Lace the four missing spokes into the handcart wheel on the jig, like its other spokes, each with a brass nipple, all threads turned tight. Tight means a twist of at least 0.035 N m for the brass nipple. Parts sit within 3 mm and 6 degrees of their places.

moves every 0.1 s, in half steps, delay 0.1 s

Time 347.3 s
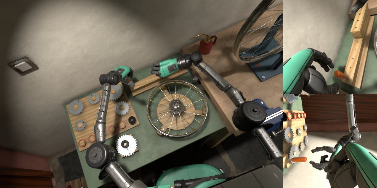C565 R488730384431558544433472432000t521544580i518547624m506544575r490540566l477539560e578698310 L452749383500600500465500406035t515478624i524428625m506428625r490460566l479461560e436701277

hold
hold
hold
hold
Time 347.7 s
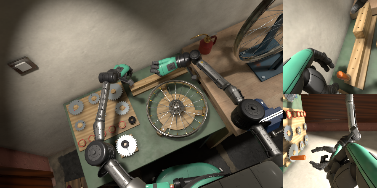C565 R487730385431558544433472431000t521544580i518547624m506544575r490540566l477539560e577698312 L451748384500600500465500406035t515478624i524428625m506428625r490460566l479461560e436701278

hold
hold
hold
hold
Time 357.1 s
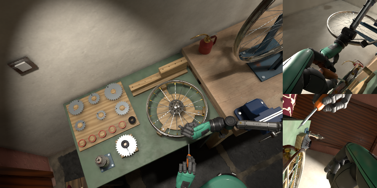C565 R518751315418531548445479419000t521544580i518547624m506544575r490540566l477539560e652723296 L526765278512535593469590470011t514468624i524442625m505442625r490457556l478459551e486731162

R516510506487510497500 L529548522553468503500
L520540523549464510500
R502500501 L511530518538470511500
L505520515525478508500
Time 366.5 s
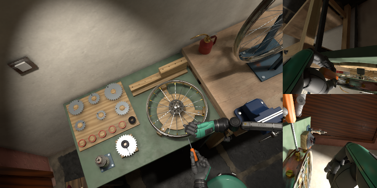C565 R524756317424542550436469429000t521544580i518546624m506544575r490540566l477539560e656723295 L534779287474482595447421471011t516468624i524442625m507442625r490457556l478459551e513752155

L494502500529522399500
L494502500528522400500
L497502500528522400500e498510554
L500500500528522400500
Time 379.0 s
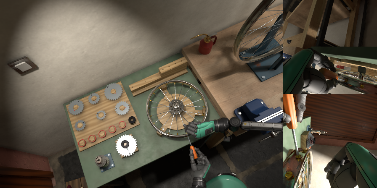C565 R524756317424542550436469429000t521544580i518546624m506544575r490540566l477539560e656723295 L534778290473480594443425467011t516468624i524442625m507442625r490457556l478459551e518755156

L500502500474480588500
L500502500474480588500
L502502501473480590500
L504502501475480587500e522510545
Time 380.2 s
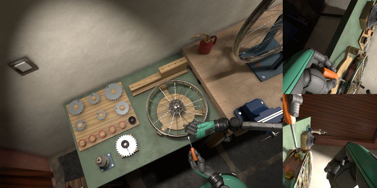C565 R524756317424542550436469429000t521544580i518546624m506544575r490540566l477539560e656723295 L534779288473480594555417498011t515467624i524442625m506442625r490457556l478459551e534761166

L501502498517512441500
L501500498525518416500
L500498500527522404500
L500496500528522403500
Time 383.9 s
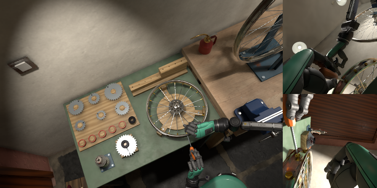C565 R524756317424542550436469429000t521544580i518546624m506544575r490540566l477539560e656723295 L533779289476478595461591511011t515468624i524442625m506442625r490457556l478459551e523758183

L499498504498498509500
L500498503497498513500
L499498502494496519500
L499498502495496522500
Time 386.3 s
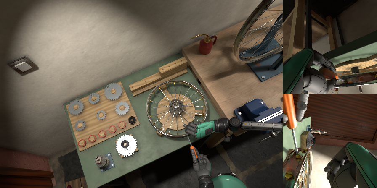C565 R524756317424542550436469429000t521544580i518546624m506544575r490540566l477539560e656723295 L534778290472482594473407474011t516468624i524441625m506442625r490457556l478459551e518755160

L502502501474480588500
L502500501475480587500
L503500500478484571500
L504500501484488549500
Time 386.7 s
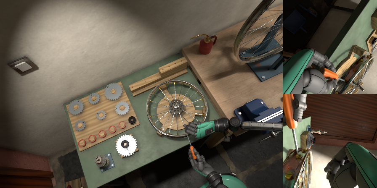C565 R524756317424542550436469429000t521544580i518546624m506544575r490540566l477539560e656723295 L533778290471481594546411496011t515468624i524442625m506442625r490457556l478459551e528760169

L504504495493494520500
L503504490501500498500
L505504488503502490500
L503504490503502487500
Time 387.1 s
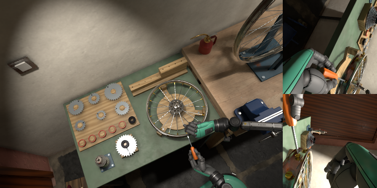C565 R524756317424542550436469429000t521544580i518546624m506544575r490540566l477539560e656723295 L534778288471481594557418501011t515468624i524442625m506442625r490457556l478459551e530760171

L502502494505504478500
L500502497510508467500
L500500500518514442500
L498500499525518416500
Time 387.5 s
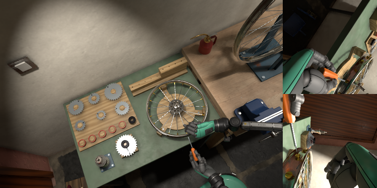C565 R524756317424542550436469429000t521544580i518546624m506544575r490540566l477539560e656723295 L535779287471481594538408494011t515468624i524442625m506442625r490457556l478459551e529760168

L500500497527520404500
L500498500528520403500
L500498500531522403500
L500500500531522403500
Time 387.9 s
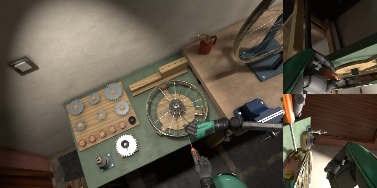C565 R524756317424542550436469429000t521544580i518546624m506544575r490540566l477539560e656723295 L535779287471482594468409473011t515468624i524442625m506442625r490457556l478459551e519756159

L498500499528522403500
L497498500528522403500
L496500502531520403500
L496502502531520403500
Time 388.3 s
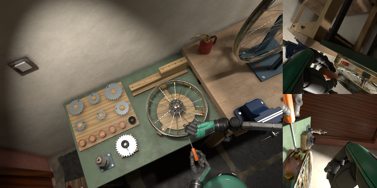C565 R524756317424542550436469429000t521544580i518546624m506544575r490540566l477539560e656723295 L535779287473483595418453468011t515468624i524442625m506442625r490457556l478459551e510751155

L500500500530520404500e498508543
L500500500530520404500
L497500500531522405500
L497500500531524405500
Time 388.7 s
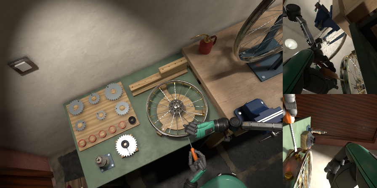C565 R524756317424542550436470429000t521544580i518546624m506544575r490540566l477539560e656723295 L534779287473482595406528479011t515468624i524442625m506442625r490457556l478459551e510752164

L497500500530524404500
L500500500527522410500
L502498501519516438500
L502496504510508469500
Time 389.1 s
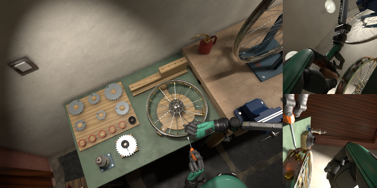C565 R524756317424542550436469429000t521544580i518546624m506544575r490540566l477539560e656723295 L534780287477479595446584505011t515468624i524442625m506442625r490457556l478459551e521758178

L500498503505502488500
hold
hold
hold
hold
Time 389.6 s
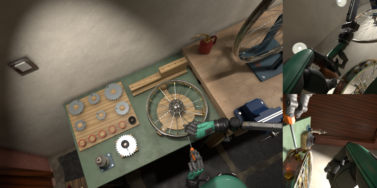C565 R524756317424542550436469429000t521544580i518546624m506544575r490540566l477539560e656723295 L534779288477478595460591511011t515468624i524442625m506442625r490457556l478459551e524758182

hold
L499498504497498500500
L499496507t500480492
L499498504
hold
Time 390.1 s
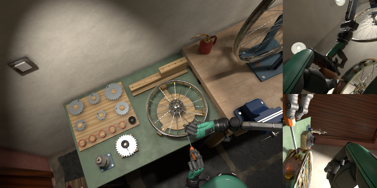C565 R524756317424542550436469429000t521544580i518546624m506544575r490540566l477539560e656723295 L534779289476479595459591510011t514468624i524442625m506442625r490457556l478459551e524758181

hold
L500498500
hold
Lt503480493
hold
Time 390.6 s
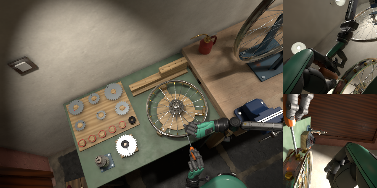C565 R524756317424542550436469429000t521544580i518546624m506544575r490540566l477539560e656723295 L534779289476479595459591510011t513468624i523442625m506442625r490457556l478459551e524758182

L500500500504500498500
L502500501505500497500
hold
hold
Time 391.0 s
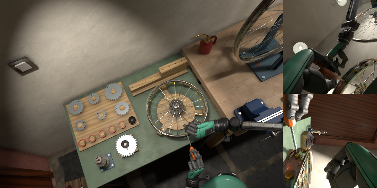C565 R524756317424542550436469429000t521544580i518546624m506544575r490540566l477539560e656723295 L534779289476477594460591512011t514468624i524442625m506442625r490457556l478459551e525758183

hold
hold
L500500500501500498500
L499500502501502496500
hold
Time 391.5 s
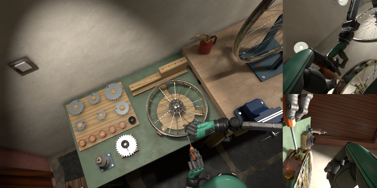C565 R524756317424542550436469429000t521544580i518546624m506544575r490540566l477539560e656723295 L534779289476477594462591513011t514468624i524442625m506442625r490457556l478459551e525758184

L500498500499500502500
L500498500499498504500
L500500500502500501500
L500500500501502496500
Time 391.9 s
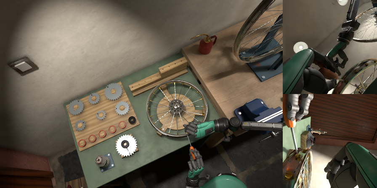C565 R524756317424542550436469429000t521544580i518546624m506544575r490540566l477539560e656723295 L534779289476477594461591512011t514468624i524442625m506442625r490457556l478459551e525758184

L500498503500500497500
L500498503500498503500
L500498503498498509500
L499500502497498513500t504480493
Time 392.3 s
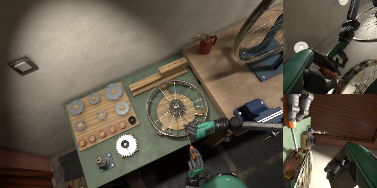C565 R524756317424542550436469429000t521544580i518546624m506544575r490540566l477539560e656723295 L534779290476477594461591512011t514468624i524442625m506442625r490457556l478459551e526758184

L500500500496496517500
L499498502495496522500
L500498500495498515500
hold
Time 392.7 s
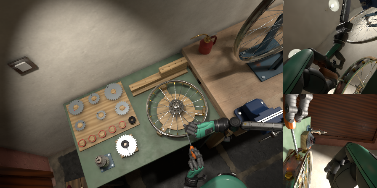C565 R524756317424542550436469429000t521544580i518546624m506544575r490540566l477539560e656723295 L533779290477477594449585508011t515468624i524442625m506442625r490457556l478459551e523758182

L500500500
hold
hold
L500498500494494519500
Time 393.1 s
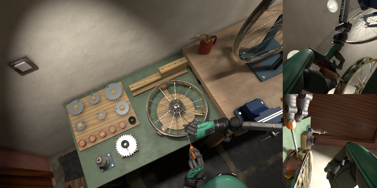C565 R524756317424542550436469429000t521544580i518546624m506544575r490540566l477539560e656723295 L534779290477477595448585508011t515468624i524442625m506442625r490457556l478459551e522758182

L500498500489488541500e465490473
L502498501482482564500
L502498501476478580500
L500498500473478587500
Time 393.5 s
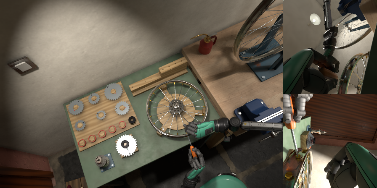C565 R524756317424542550436469429000t521544580i518546624m506544575r490540566l477539560e656723295 L534779290475478594421561493011t515468624i524442625m506442625r490457556l478459551e516756176

L500498500470480590500
L500498500471482592500
L498498499473482590500
L498498499473482590500
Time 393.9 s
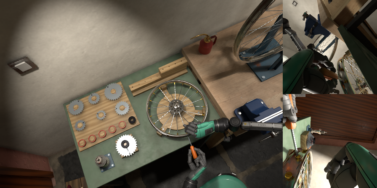C565 R524756317424542550436469429000t521544580i518546624m506544575r490540566l477539560e656723295 L534778290474480595404496473011t516468624i524442625m506442625r490457556l478459551e508751163

L500498500473482590500
L500498500471482589500
L498498499471480589500
L498500499473480590500t501479493e535522514
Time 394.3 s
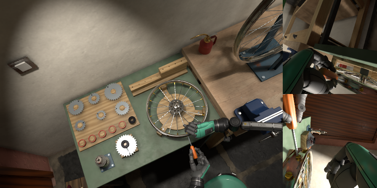C565 R524756317424542550436469429000t521544580i518546624m506544575r490540566l477539560e656723295 L534778290474482595434432469011t516468624i524442625m506442625r490457556l478459551e509751158

L500500500473480590500
L501500498471480589500
L500500500471480589500
L502502501473480590500
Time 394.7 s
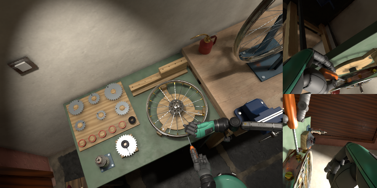C565 R524756317424542550436469429000t521544580i518546624m506544575r490540566l477539560e656723295 L533778290473483595497402481011t515468624i524442625m506442625r490457556l478459551e516755163

L503500500474480586500e550520549
L503500500478482571500
L503502500485488551500
L504504495
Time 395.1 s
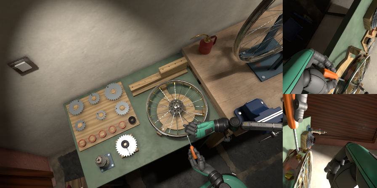C565 R524756317424542550436469429000t521544580i518546624m506544575r490540566l477539560e656723295 L533777290471483594554416501011t515468624i524442625m506442625r490457556l478459551e525759173

L505504491500500497500
L505504488502502489500
L502502489503502487500
L501502493507504480500
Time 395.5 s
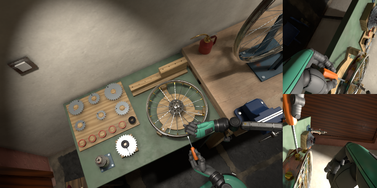C565 R524756317424542550436469429000t521544580i518546624m506544575r490540566l477539560e656723295 L534778288471483594554416502011t515468624i524442625m506442625r490457556l478459551e526759173

L501502498510506467500
L500502500517512441500
L498500499525518416500
L498500499530520404500
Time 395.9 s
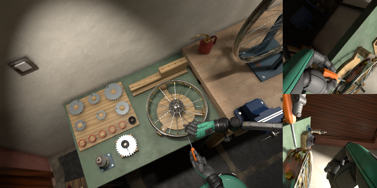C565 R524756317424542550436469429000t521544580i518546624m506544575r490540566l477539560e656723295 L534779288471484594522403490011t515468624i524442625m506442625r490457556l478459551e523758168

L498500499531522403500
L500500500531522403500
L500500500530522404500
L500502500528522403500
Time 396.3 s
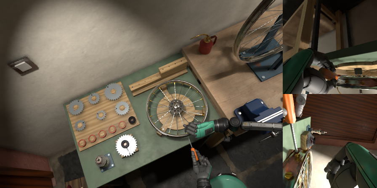C565 R524756317424542550436469429000t521544580i518546624m506544575r490540566l477539560e656723295 L534779288473483595450418470011t515468624i524442625m506442625r490457556l478459551e513753158

L499500502529522401500
L497500500531520403500
L497502500530520404500
L500500500530520404500e506512542
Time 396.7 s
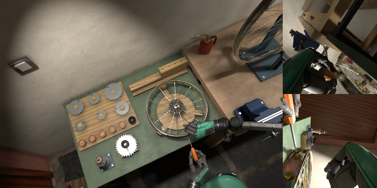C565 R524756317424542550436469429000t521544580i518546624m506544575r490540566l477539560e656723295 L534779287474482595406481470011t515468624i524442625m506442625r490457556l478459551e509750157

L502500501530520404500
L499500502531522405500
L500500500531524405500
L500498500531524405500
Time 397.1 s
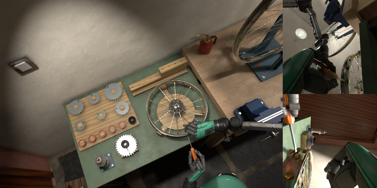C565 R524756317424542550436470429000t521544580i518546624m506544575r490540566l477539560e656723295 L534779288475480595416553489011t515468624i524442625m506442625r490457556l478459551e513754167

L500498500527522410500
L500498503519516438500
L500498503512506468500
L500498503503502487500
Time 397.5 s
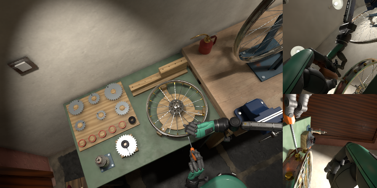C565 R524756317424542550436469429000t521544580i518546624m506544575r490540566l477539560e656723295 L534779288477477594457589511011t515468624i524442625m506442625r490457556l478459551e524758181

L500498500
L500498500500498500500
hold
hold
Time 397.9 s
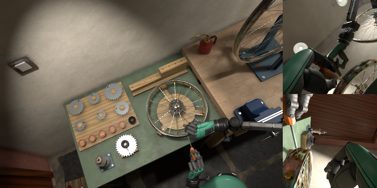C565 R524756317424542550436470429000t521544580i518546624m506544575r490540566l477539560e656723295 L534779288476477594460591512011t515468624i524442625m506442625r490457556l478459551e526759182

hold
L502498501497500500500
L502498504496498499500
hold
hold
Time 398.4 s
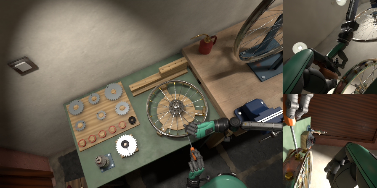C565 R524756317424542550436469429000t521544580i518546624m506544575r490540566l477539560e656723295 L534779289475479594460591510011t515468624i524442625m506442625r490457556l478459551e526759182

hold
hold
L498498499
L497498500
hold
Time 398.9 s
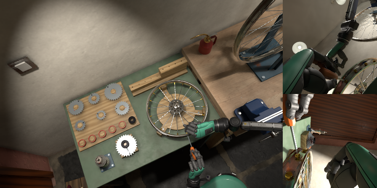C565 R524756317424542550436469429000t521544580i518546624m506544575r490540566l477539560e656723295 L534779289475479594460591510011t515468624i524442625m506442625r490457556l478459551e526759181

L500500503501502498500
hold
L500498500499500502500
L500498500499498504500
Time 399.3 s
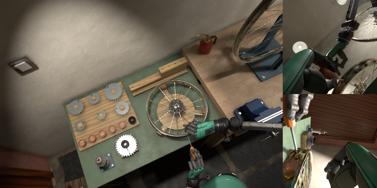C565 R524756317424542550436469429000t521544580i518546624m506544575r490540566l477539560e656723295 L534779289475479595461591511011t515468624i524442625m506442625r490457556l478459551e526759182

L500500500500500500500
L499500502501500496500
L499498502500500497500
L500498503499500502500
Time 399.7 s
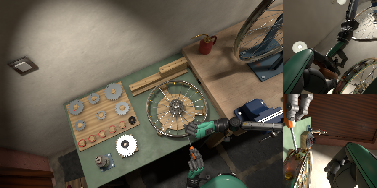C565 R524756317424542550436469429000t521544580i518546624m506544575r490540566l477539560e656723295 L534779289475479594461592510011t515468624i524442625m506442625r490457556l478459551e526759182

L500498503498498509500
L499498502497498513500
L499500502496496517500
L500500500495496522500
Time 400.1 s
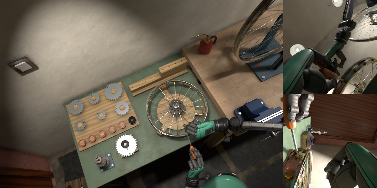C565 R524756317424542550436469429000t521544580i518546624m506544575r490540566l477539560e656723295 L534779290475479595455589508011t515468624i524442625m506442625r490457556l478459551e525758181

L500500500495496515500
hold
hold
hold
L502498501494496519500
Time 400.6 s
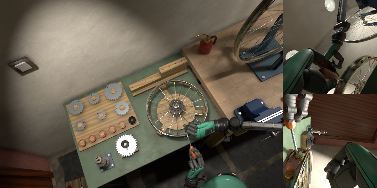C565 R524756317424542550436469429000t521544580i518546624m506544575r490540566l477539560e656723295 L534779290475479594447585504011t515468624i524442625m506442625r490457556l478459551e523758180

L502496501489490541500e465490473
L500498500481484562500
L502498501475478578500
L502498501473478587500
